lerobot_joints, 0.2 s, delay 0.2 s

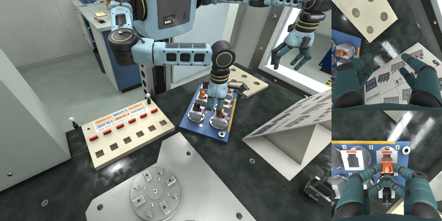R joints 78 31 -82 83 -103 84 -71, 553 -123 95, 10 5 -99, 53 -85 1, 18, tips 18 -17 131, 19 18 131, -19 5 126, -19 -6 126. L joints 92 27 -83 60 -93 98 81, 601 201 200, 0 0 -100, 66 75 0, 60, tips 19 38 131, 19 -38 131, -19 -38 131, -19 38 131. Torso joints 730. Base. Camera 819 -531 548, -59 39 -71, 57 82 -2
{"right_j1.pos": 78.3, "right_j2.pos": 30.8, "right_j3.pos": -82.5, "right_j4.pos": 82.6, "right_j5.pos": -102.9, "right_j6.pos": 84.4, "right_j7.pos": -70.9, "right_grip.pos": 17, "right_thumb_x.pos": 18.2, "right_thumb_y.pos": -16.6, "right_thumb_z.pos": 130.5, "right_index_x.pos": 18.6, "right_index_y.pos": 18.1, "right_index_z.pos": 130.8, "right_middle_x.pos": -18.6, "right_middle_y.pos": 5.0, "right_middle_z.pos": 126.1, "right_ring_x.pos": -18.6, "right_ring_y.pos": -5.5, "right_ring_z.pos": 126.1, "left_j1.pos": 92.4, "left_j2.pos": 27.4, "left_j3.pos": -83.2, "left_j4.pos": 59.7, "left_j5.pos": -92.6, "left_j6.pos": 97.8, "left_j7.pos": 81.1, "left_grip.pos": 54, "left_thumb_x.pos": 18.6, "left_thumb_y.pos": 37.9, "left_thumb_z.pos": 130.5, "left_index_x.pos": 18.6, "left_index_y.pos": -38.1, "left_index_z.pos": 130.8, "left_middle_x.pos": -18.6, "left_middle_y.pos": -38.3, "left_middle_z.pos": 130.9, "left_ring_x.pos": -18.6, "left_ring_y.pos": 38.1, "left_ring_z.pos": 130.8, "t1.pos": 729.6, "forward.pos": 0.0, "left.pos": 0.0, "turn_left.pos": 0.0}

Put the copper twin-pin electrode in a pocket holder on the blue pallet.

{"right_j1.pos": 79.4, "right_j2.pos": 26.7, "right_j3.pos": -83.1, "right_j4.pos": 76.7, "right_j5.pos": -101.4, "right_j6.pos": 88.0, "right_j7.pos": -72.7, "right_grip.pos": 3, "right_thumb_x.pos": 18.1, "right_thumb_y.pos": 3.6, "right_thumb_z.pos": 122.1, "right_index_x.pos": 18.6, "right_index_y.pos": -14.9, "right_index_z.pos": 112.8, "right_middle_x.pos": -18.6, "right_middle_y.pos": -11.7, "right_middle_z.pos": 116.2, "right_ring_x.pos": -18.6, "right_ring_y.pos": 11.3, "right_ring_z.pos": 116.3, "left_j1.pos": 92.4, "left_j2.pos": 27.5, "left_j3.pos": -83.1, "left_j4.pos": 59.9, "left_j5.pos": -92.6, "left_j6.pos": 97.8, "left_j7.pos": 81.2, "left_grip.pos": 53, "left_thumb_x.pos": 18.6, "left_thumb_y.pos": 38.2, "left_thumb_z.pos": 130.5, "left_index_x.pos": 18.6, "left_index_y.pos": -38.2, "left_index_z.pos": 130.8, "left_middle_x.pos": -18.6, "left_middle_y.pos": -39.3, "left_middle_z.pos": 130.9, "left_ring_x.pos": -18.6, "left_ring_y.pos": 38.3, "left_ring_z.pos": 130.8, "t1.pos": 729.6, "forward.pos": 0.0, "left.pos": 0.1, "turn_left.pos": 0.0}
